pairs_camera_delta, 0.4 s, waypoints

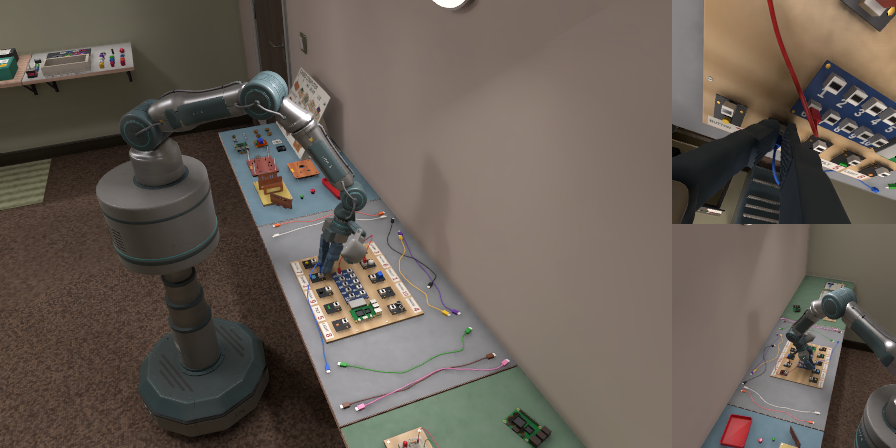R -32 138 1556, -33 88 33, 53 46 -71, 8. Base. Camera 1063, -3 -81 -58

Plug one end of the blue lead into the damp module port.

position x=-2 y=+8 z=+4 rotation rx=+0.0 ry=-0.1 rz=+0.1 grip=-1 | base forward=+0 left=+0 turn_left=+0.0
